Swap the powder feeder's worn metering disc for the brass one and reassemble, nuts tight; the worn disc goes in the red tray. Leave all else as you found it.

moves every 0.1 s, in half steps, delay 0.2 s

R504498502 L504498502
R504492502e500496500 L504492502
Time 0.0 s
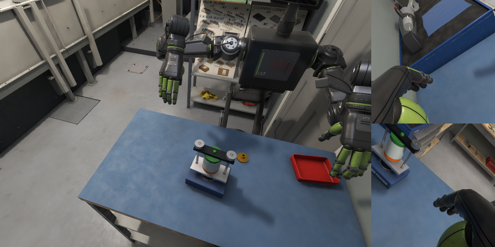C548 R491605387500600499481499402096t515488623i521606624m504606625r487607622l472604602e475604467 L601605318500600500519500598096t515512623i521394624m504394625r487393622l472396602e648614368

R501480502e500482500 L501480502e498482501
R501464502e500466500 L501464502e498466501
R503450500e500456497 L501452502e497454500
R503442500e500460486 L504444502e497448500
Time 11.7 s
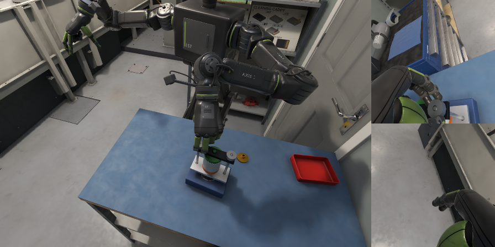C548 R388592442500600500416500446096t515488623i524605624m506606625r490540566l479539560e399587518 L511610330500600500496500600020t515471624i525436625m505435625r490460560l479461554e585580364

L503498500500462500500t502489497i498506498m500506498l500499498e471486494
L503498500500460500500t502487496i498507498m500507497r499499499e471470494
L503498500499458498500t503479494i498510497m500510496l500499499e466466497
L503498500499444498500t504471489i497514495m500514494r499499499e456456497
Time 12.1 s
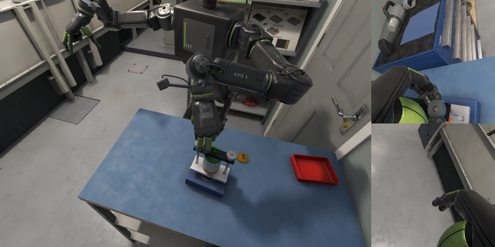C548 R388592442500600500416500446096t515488623i524605624m506606625r490540566l479539560e399587518 L511610330500600500472500596022t515472624i524435625m506435625r490459557l479460552e580579362

L503498500500430500500t505464485i497518494m499517493r500498499e444436500
L503498500500428500500t505464484m499518492l500499500e443428506
L503496500500432500500m499517492e444434510
L504496499500434500500t505467486i497517494m500516493e445448512
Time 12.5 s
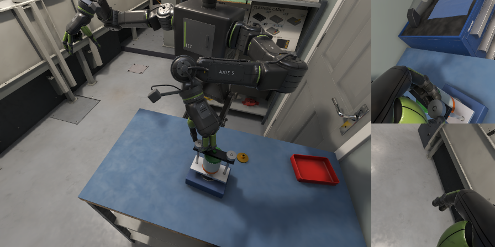C548 R388592442500600500416500446096t515488623i524605624m506606625r490540566l479539560e399587518 L511610330500600500433500574021t515471624i524436625m506436625r490458556l478459551e571569362

L504496499500438500500t504471488i497515495m500514494e448460512
L504496499500462500500t504474490i497513495m500512495
L504496499498486501500t503477492i498511496m499510496
Lt503480494i498510497m500509497
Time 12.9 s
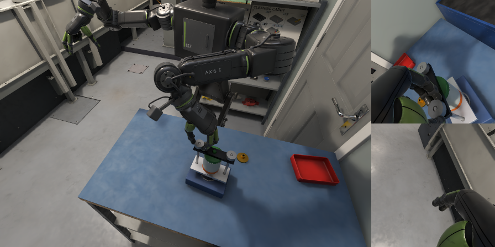C548 R388592442500600500416500446096t515488623i524605624m506606625r490540566l479539560e399587518 L511610330500600500407500536021t515471624i524436625m506435625r490457556l478458551e559557364

Lt503481494i498509497
L503496500500504500500t502486496i499507498m500507497
L503498500500518500500t501495499i500502499m500502499e502478506
L503496500500536500500t500501500i500499500m499499500e514456512
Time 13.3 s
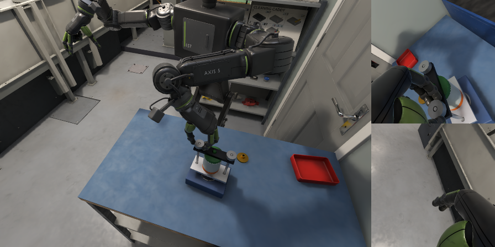C548 R388592442500600500416500446096t515488623i524605624m506606625r490540566l479539560e399587518 L511610330500600500406500534022t515472624i524435625m506435625r490457556l478458551e558556365

L503496500500566500500t499503500i500497500m500497500e539460510
L503498500500594500500t499504500i500495500m500495500
L504500502503606500500t499507500i500492500m500492500r500502503l501502502
L504500502503606500500t500505500i500495500m500494500r500503504l500501503
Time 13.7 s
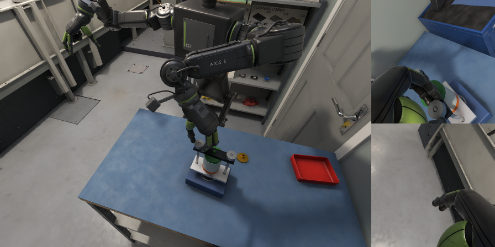C548 R388592442500600500416500446096t515488623i524605624m506606625r490540566l479539560e399587518 L511610330500600500425500566027t516475624i524433625m505433625r490457556l478458551e563550366

L504498502501606502500t500503500m501497500r500502506l501502505
L504498502500606503500l500501503e598526514
L504498502500606503500r500500502l500500502
L502500503501602502500t500499500r500500502l500500502
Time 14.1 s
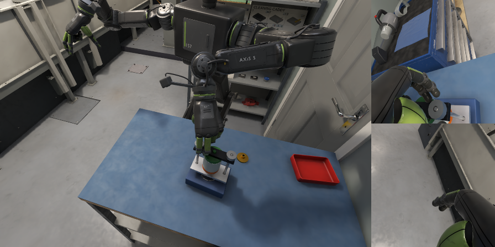C548 R388592442500600500416500446096t515488623i524605624m506606625r490540566l479539560e400587518 L511610330500600501496499600038t515480624i524427625m506427625r490460561l478460555e583552367

L503500500501594502500r500500502e555528515
R501498502 L502498499500586503500
L503496500500582503500r500500502l500500502
L503498500501580502500r500500502
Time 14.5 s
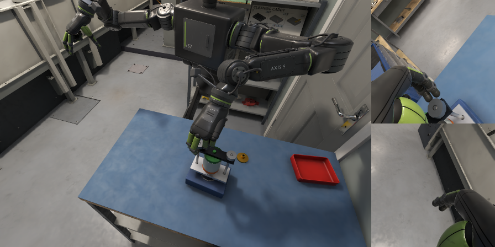C548 R388592442500600500416500446096t515488623i524605624m506606625r490540566l479539560e399587518 L512610330501600500565499576037t515479624i524427625m507427625r490460564l478460557e600558371

L502498499501578502500
L500498500501582502500l501501501e478538483
L501498502500588500500e461546476
L501500502500596500500
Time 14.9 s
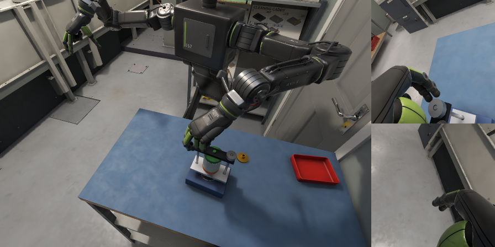C548 R388592442500600500416500446096t515488623i524605624m506606625r490540566l479539560e399587518 L512610330500600500596500526037t515479624i524427625m507427625r490460566l478460559e602563371

L501498502500602500500
L501498502500606500500
L500498503500608500500e381496477
L500498503500590500500
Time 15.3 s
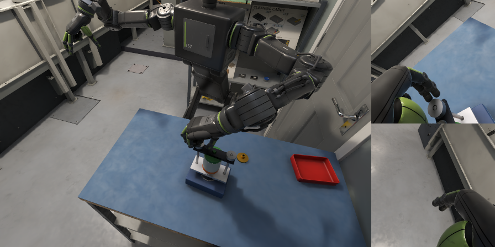C548 R388592442500600500416500446096t515488623i524605624m506606625r490540566l479539560e399587518 L512610330500600500589500455037t515479624i524427625m507427625r490460566l479461560e590570365

L501496502500548500500
L504498502499514498500
L507498503499502498500
hold
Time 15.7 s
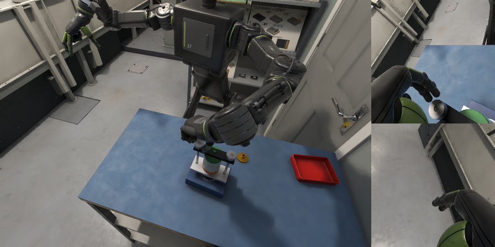C548 R388592442500600500416500446096t515488623i524605624m506606625r490540566l479539560e400587518 L511610330499600501555501417037t515479624i524427625m507427625r490460566l479461560e571570362

Lt500495500i500504500m500505500
hold
Li500504500m500505500
L502498503t500496500i500504500m500505500
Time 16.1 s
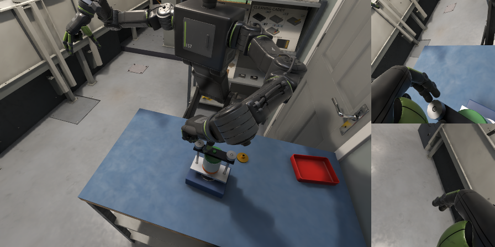C548 R388592442500600500416500446096t515488623i524605624m506606625r490540566l479539560e400587518 L512610330500600501555501416033t515477624i524429625m507429625r490460566l479461560e571570362

L502498503500494500500t500499500i500502500m500501500e507494503
L504498502500478500500t501485496i499506499m499507498r500500499l500500499
L504498502498456501500t503469488i498513496m499514494r500500497l500500497
L504498502497424500500t503471489m499513494l501500497
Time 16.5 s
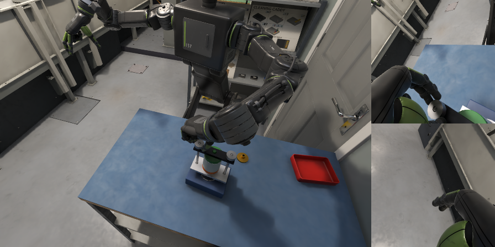C548 R388592442500600500416500446096t515488623i524605624m506606625r490540566l479539560e400587518 L511610330500600501558500419026t515474625i524433625m507433625r490460566l479461560e571569362

L502498503500402500500t504471489i498513496m499514494r500500497e597496520
L502496503500394500500t504469487i498514495m499515493r500500497l501499497
L502496503498396501500i497515495
L501498502498404501500r500500497
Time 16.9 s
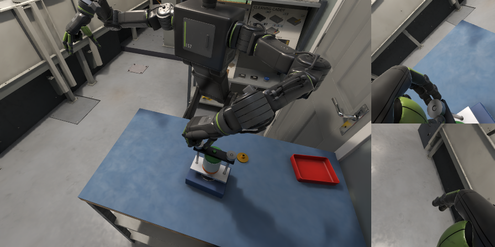C548 R388592442500600500416500446096t515488623i524605624m506606625r490540566l479539560e400587518 L512610330501600500594499466021t515470623i524435625m505434624r490460563l479461557e588569365

L501498502500412503500t504473490i498513496m501514495r500500497l500500498e542478522
L503496500498416501500t503477492i499511497m501512496l500500498
L503496500500416500500t502479493i499510497m501510496r500499497l500500498
L500498500500416500500t502483494i498508497m500509496l500499498
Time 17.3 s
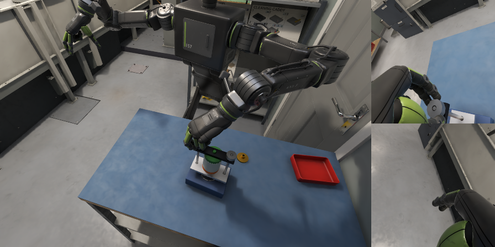C548 R388592442500600500416500446096t515488623i524605624m506606625r490540566l479539560e399587518 L512610330500600500594500535021t515470624i524434625m505434625r490460559l479460554e602566370

L500498500500414500500t501486496i498506498m500507497e475496488
L503498500500410500500t501487496r499499499
L502498499500404500500t501484495i499508498m500509497l500499499
L502498499499398498500t502477491i498512496m500512495r499498499
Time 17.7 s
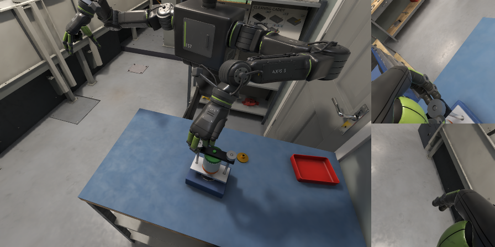C548 R388592443500600500416500446096t515488623i524605624m506606625r490540566l479539560e399587518 L511610330500600500554500584022t515471624i524434625m506433625r490459557l479459551e601563370

L502498499499392498500t502475491i498513496m499513495e405468479
L502496499499392498500t503470488i498515495m499515494e399464485
L503496498500392500500t503469487
L504498499500392500500t503467487i498516495m500516494e397470499
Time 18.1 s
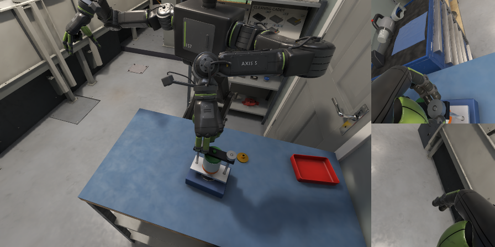C548 R388592443500600500416500446096t515488623i524605624m506606625r490540566l479539560e399587518 L511610330500600500471500596021t515471624i524435624m506435624r490457556l478458551e580557365

L504498499502392499500t502470488i498514496m500514494e396454512
L504496499500396497500t502473490i498512496m500513495e401462519
L503496500499430498500t502477492i498509497m500510496
L503496500498472501500t502482495i498507498m500508497
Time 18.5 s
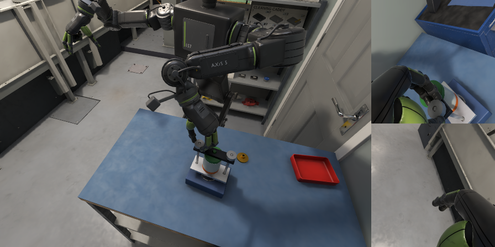C548 R388592443500600500416500446096t515488623i524605624m506606625r490540566l479539560e399587518 L511610330500600500415500553021t514471624i524436625m506435625r490457556l478458551e564551366

Lt503487497i498505499m500507498
Lt503489497i499504499m500506498
Lt502490497i499503499m500505498
L503498500500514500500t500496499i500502499m500502499
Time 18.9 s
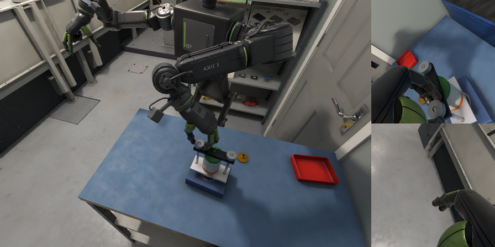C548 R388592442500600500416500446096t515488623i524605624m506606625r490540566l479539560e399587518 L511610330500600500406500534023t514472624i524435625m507434625r490457556l478458551e557550367

L503498500500532500500t499500500i500500499m500499500
L506498501500560500500t499503500i500498500m500497500e540482501
L506498501500588500500t499504500i500496500m500495500
L504498502501602502500t500507500i500493501m500493500r500501504l500501503
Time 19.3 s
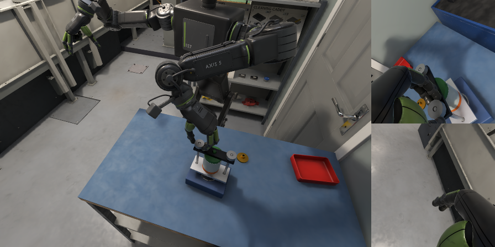C548 R388592443500600500416500446096t515488623i524605624m506606625r490540566l479539560e399587518 L511610330500600500413500549025t514473624i524434624m507433625r490457556l478458551e559549367

L504500502501606502500t500506500i500495501m500496500e592502506
L504498502501606502500t501503500r500502507l501502506
L504498502500606500500i500499500l501501503
L504498502500604500500t501499500r500500503l500500502e591528514
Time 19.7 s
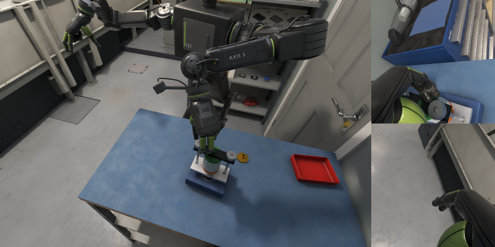C548 R388592443500600500416500446096t515488623i524605624m506606625r490540566l479539560e399587518 L511610330500600500481500598038t514480624i524428626m507427625r490458560l478460554e582548368

L504498502501602502500r500500502l500500502
L501498502502596503500r500500502
L503500500501588502500
L503498500500582503500r500500502l500500502
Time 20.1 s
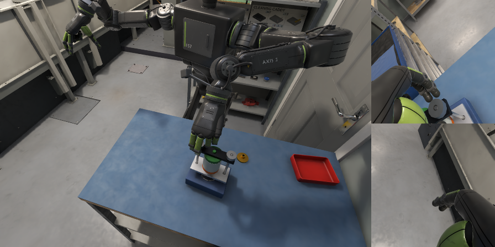C548 R388592442500600500416500446096t515488623i524605624m506606625r490540566l479539560e399587518 L512610330501600500547499588038t515480624i524427625m507427625r490459564l478460557e596553371

L503498500501580502500r500501501
L503498500501578502500l501500501
L500498500501580502500e483546483
L501498502501586502500e464558474
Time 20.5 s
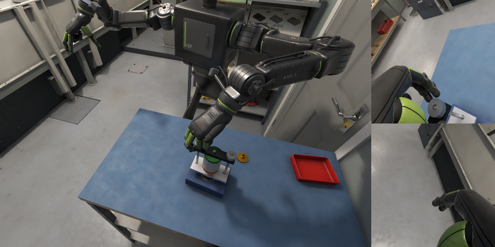C548 R388592442500600500416500446096t515488623i524605624m506606625r490540566l479539560e399587518 L512610330501600500590499544038t515479624i524427625m507427625r490460566l478461559e602560372

L503500500501594502500
L503498500500600500500
L501498502498604501500
L500498503500606500500
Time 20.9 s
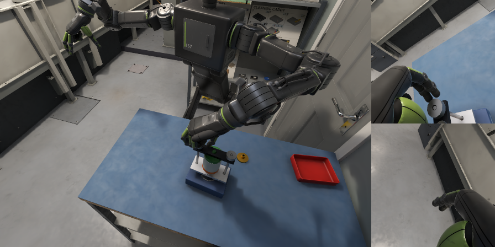C548 R388592442500600500416500446096t515488623i524605624m506606625r490540566l479539560e399587518 L512610330500600500598500479037t515479624i524427625m507427625r490460566l479461559e596569367

L500498503500598500500e385494483
L500498503500558500500
L502496503499520498500
hold
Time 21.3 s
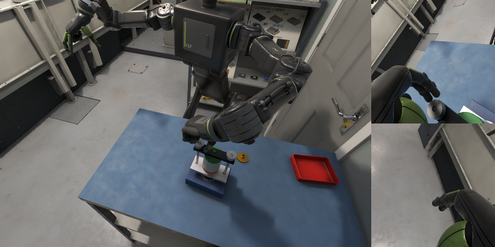C548 R388592442500600500416500446096t515488623i524605624m506606625r490540566l479539560e399587518 L511610330499600501559501419037t515479624i524427625m507427625r490460566l479461559e575570362

hold
hold
hold
L500500500
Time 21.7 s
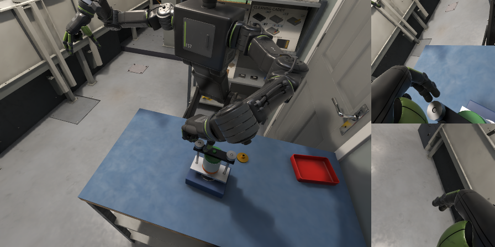C548 R388592443500600500416500446096t515488623i524605624m506606625r490540566l479539560e400587518 L512610330500600500556501417037t515479624i524427625m507427625r490460566l479461559e572570362

hold
hold
Lt500499500i500501500m500501500
L503498500t500495500i500505500m500505500
hold
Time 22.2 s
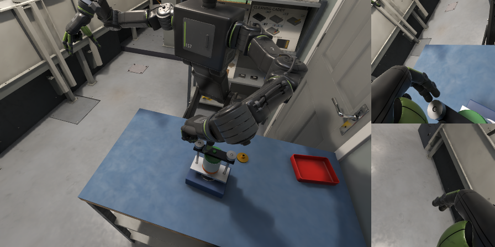C548 R388592442500600500416500446096t515488623i524605624m506606625r490540566l479539560e400587518 L512610330500600500556500417037t515479624i524427625m507427625r490460566l479461559e571570362

Lt500496500i500505500m500505500
L501498502500496500500t500496500i500504500m500504500
L501498502500482500500t500495499m500503499
L501498502500464500500t502479494i498510497m499510496r500499498l500500499
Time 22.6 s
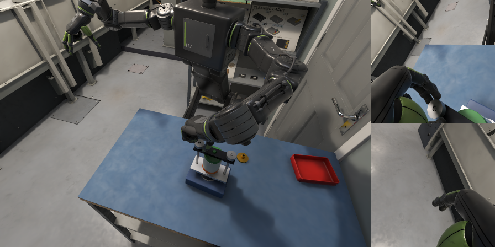C548 R388592442500600500416500446096t515488623i524605624m506606625r490540566l479539560e400587518 L511610330500600500557500418027t515474624i524433625m507433625r490460566l479461559e571570362

L503498500498434501500t505463484i497518494m499517492r500500497l500500497
L504498502498408501500t506460481i497520492m499519491e598496517
L504498502500396500500t505463483i497520493m499518492r500500497
L502498503500394500500t504467485i497519493m499517493r500500497l501499498
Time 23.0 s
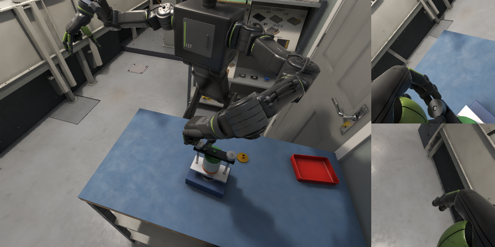C548 R388592442500600500416500446096t515488623i524605624m506606625r490540566l479539560e400587518 L512610330500600500583500444021t515471624i524434625m506435624r490460564l479460557e581571363

L501498502498402501500t503473489i497515495m499514495l501499498
L501498502498410501500t502480493i498511497m500510497r500500497l501499498e544484520
L501498502500414500500t501485496i499508498m501507498l500500498
L501498502500416500500t500490498i499506499m501505499r500499497l500500498
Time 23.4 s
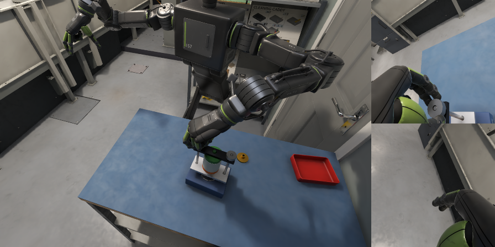C548 R388592443500600500416500446096t515488623i524605624m506606625r490540566l479539560e399587518 L512610330500600500599500516021t515471624i524434625m505435625r490460561l479460555e599569368

L501498502500414500500t500493499i499505499m500504499l500500498
L501498502500412500500t500495499i499504499m500503499r500499498l500499498
L501498502500408500500t501497499i499503499m500502499r500499499l500499499
L502500499500402500500t501497499i500502499r500499501l500500501
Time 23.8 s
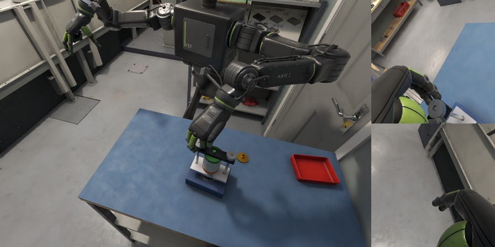C548 R388592442500600500416500446096t515488623i524605624m506606625r490540566l479539560e399587518 L511610330500600500569500572023t514472624i524434626m506434625r490459558l479459552e602565370

L502500499499396498500t501496499i499504499
L501498502499394498500t501490498i499505499m500504499
L500498500500394500500t502481495i499509498m500508498e402474483
L500498500500394500500t503473491i498513496m499512496r500499499
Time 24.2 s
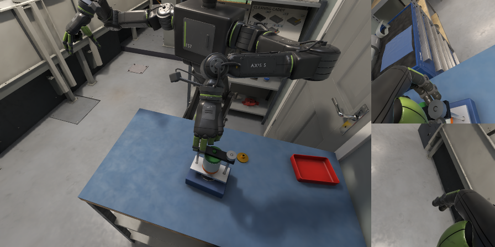C548 R388592442500600500416500446096t515488623i524605624m506606625r490540566l479539560e399587518 L511610330500600500492500600024t514473624i524434625m506434625r490458558l478459553e586561365

L500498500499392498500t504475492m499511496l500499499e396470498
L500500500502392499500t504478493i498510497m499509496r500499498l500499498e395452511
L503498500502394499500t504482495i499508498m500507497e400448522
L503496500500426500500t504486496i499507498m500506498e428466519
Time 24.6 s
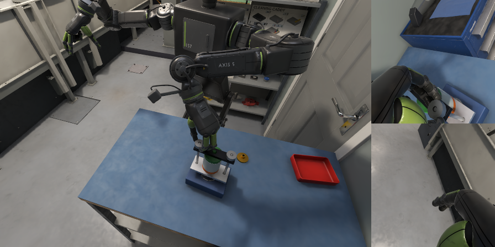C548 R388592442500600500416500446096t515488623i524605624m506606625r490540566l479539560e399587518 L511610330500600500429500571022t513472624i523435625m506435625r490457558l478459552e570556364

L502496499498468501500t503488498i499506499m500504499
Lt503491498i499505499r499500499
Lt503492499m500504499
Lt503493499i500504499m500503499
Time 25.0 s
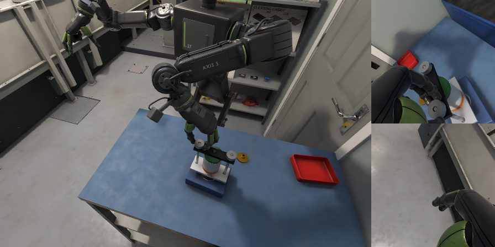C548 R388592443500600500416500446096t515488623i524605624m506606625r490540566l479539560e399587518 L511610330501600499406501534023t513473624i523435626m506435625r490457556l478458551e556549367

L502498499501512502500t501497500i500502500m500501500r501500500
L503498500501530502500t500500499i500499500m500499500
L503498500501558502500t500502500i500497500m500497500
L503500500500584500500t499504500i500495500m500495500e563484502
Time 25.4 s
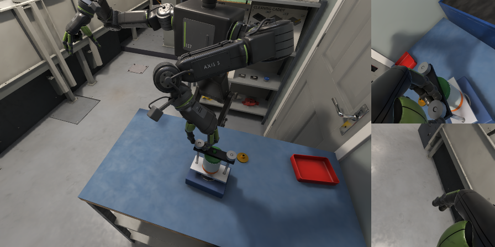C548 R388592443500600500416500446096t515488623i524605624m506606625r490540566l479539560e399587518 L511610330500600500408500540024t514474625i524434626m506434626r490457556l478458551e557549367

L504498502500600500500t500507500i500493500m500493500r500501503l500501501
L505498504501604502500t501505500r499501504l501502505
L504498502501604502500t501502500m500497500r500503504l500501504e598510507
L504498502501604502500r500501505l501502504
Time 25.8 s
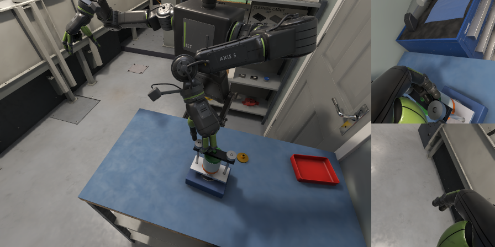C548 R388592443500600500416500446096t515488623i524605624m506606625r490540566l479539560e399587518 L511610330501600500451500587036t514479625i524429626m506428626r491458557l478459551e570546368

L504500502501604502500r500500504l501502503
L503500500501604502500r500500504l501501503e584536514
L503498500501598502500
L503496500500588503500r500500502
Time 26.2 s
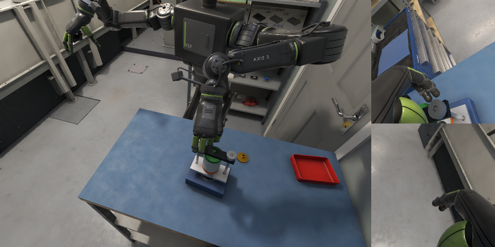C548 R388592442500600500416500446096t515488623i524605624m506606625r490540566l479539560e399587518 L511610330501600500527499596038t514480625i524427626m506426626r490459563l479461557e591551370

L503498500500580503500l500500501
L503500500501578502500l500500501
L502498499501578502500l500500501
L500498500501580502500e487544485
